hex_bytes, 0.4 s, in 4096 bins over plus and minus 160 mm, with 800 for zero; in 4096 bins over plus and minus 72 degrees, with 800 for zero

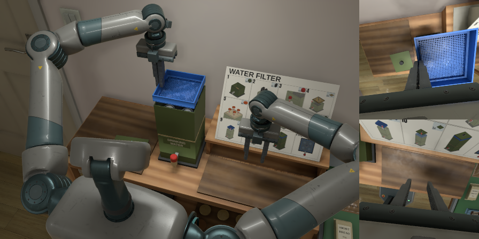R 226 1000 761, 0 100 0, 96 0 -29, 46. L -104 816 970, 0 100 0, 95 0 -30, 3. Base. Camera 1175, -3 72 69, 100 4 0

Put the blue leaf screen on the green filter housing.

800800800800800800A337FF8058BD7FD804807FFF800800800
